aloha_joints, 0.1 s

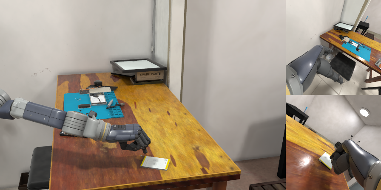R joints 63 53 23 31 41 -23 -64, 408 -859 46, 33 -44 -83, 50 -67 56, 0, tips 21 44 81, 18 48 125, 6 43 74, -10 40 67, -22 39 60. L joints 22 36 -36 130 35 -100 68, 420 29 247, 5 -69 -72, -99 -12 5, 96, tips 15 12 123, 21 -106 124, 4 -106 125, -13 -107 122, -28 -104 102. Torso joints 513. Camera -388 -1362 583, 79 51 -35, 54 -84 1
[0.384, 0.628, -0.632, 2.267, 0.614, -1.744, 1.182, 1.00, 0.015, 0.012, 0.123, 0.021, -0.106, 0.124, 0.004, -0.106, 0.125, -0.013, -0.107, 0.122, -0.028, -0.104, 0.102, 1.091, 0.928, 0.400, 0.539, 0.709, -0.409, -1.113, 0.00, 0.021, 0.044, 0.081, 0.018, 0.048, 0.125, 0.006, 0.043, 0.074, -0.010, 0.040, 0.067, -0.022, 0.039, 0.060, 0.513]

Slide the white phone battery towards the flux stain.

[0.384, 0.629, -0.632, 2.267, 0.613, -1.744, 1.182, 1.00, 0.015, 0.012, 0.123, 0.021, -0.106, 0.124, 0.004, -0.106, 0.125, -0.013, -0.107, 0.122, -0.028, -0.104, 0.102, 1.097, 0.931, 0.400, 0.516, 0.741, -0.398, -1.150, 0.00, 0.021, 0.044, 0.081, 0.017, 0.047, 0.125, 0.006, 0.043, 0.074, -0.010, 0.040, 0.067, -0.022, 0.039, 0.060, 0.513]
